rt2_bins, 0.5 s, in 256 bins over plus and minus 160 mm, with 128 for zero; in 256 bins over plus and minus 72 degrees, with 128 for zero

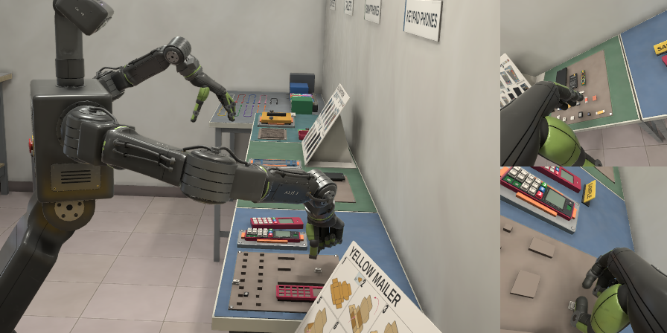R 541 -274 916, 0 0 -100, 59 81 0, 4, tips 18 33 106, 18 61 108, 6 43 74, -10 40 66, -21 39 60. L 448 304 1144, 0 0 -100, -100 0 0, 96, tips 15 12 123, 21 -106 124, 4 -106 125, -13 -107 122, -28 -104 102. Base. Camera -83 -1639 1505, 31 92 -24, 95 -31 3

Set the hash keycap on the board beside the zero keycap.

0 129 120 112 128 129 134 243 128 128 128 128 128 128 128 128 128 128 128 128 128 128 128 128 128 128 128 128 128 0 128 128 128 128 128 128 128 128 128 128 128 128 128 128 128 128 128 128
